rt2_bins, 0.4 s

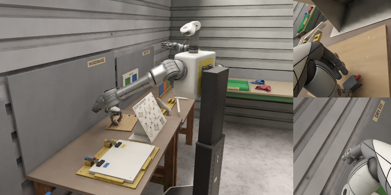R 535 -384 620, 63 77 11, 78 -62 -4, 104, tips 9 -10 133, 25 112 135, 7 113 135, -11 113 131. L 608 192 53, 23 -11 -97, 43 90 0, 29, tips 15 -28 135, 26 -74 136, 6 -73 135, -11 -44 71. Base. Camera -649 1398 809, 59 -75 -31, -79 -61 0

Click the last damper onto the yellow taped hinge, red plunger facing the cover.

0 128 128 128 128 128 128 0 128 128 128 128 128 128 128 128 128 128 128 128 128 128 114 128 128 128 184 128 128 128 128 128 128 128 128 128 128 128 128 128 128 128
